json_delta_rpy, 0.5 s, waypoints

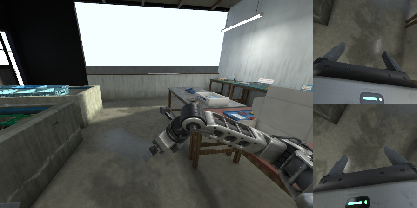R 440 -217 179, 55 20 -81, 34 -94 0, 110. L 441 215 179, 55 -20 -81, -34 -94 1, 110. Base. Head -28 18. Camera 123 -43 479, 84 -45 -32, -47 -88 0

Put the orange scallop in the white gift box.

{"right": {"position": {"x": -0.1, "y": -0.4, "z": -0.1}}, "left": {"position": {"x": -0.2, "y": -0.4, "z": 0.3}, "rotation": {"roll": 0.0, "pitch": -0.1, "yaw": 0.0}}, "base": {"forward": 157.2, "left": -14.5, "turn_left": -10.6}}
